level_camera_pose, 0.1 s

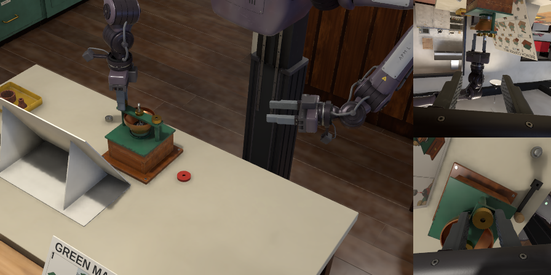R -208 1024 1403, 0 100 0, 5 0 100, 35. L 206 972 1303, -97 12 21, -21 0 -98, 53. Base. Camera 1200, 2 63 77, 100 -3 0
R448756601500600500505500600035 L551743576403512521479500402053 B500500500

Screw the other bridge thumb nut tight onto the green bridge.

R448756601500600500459500591035
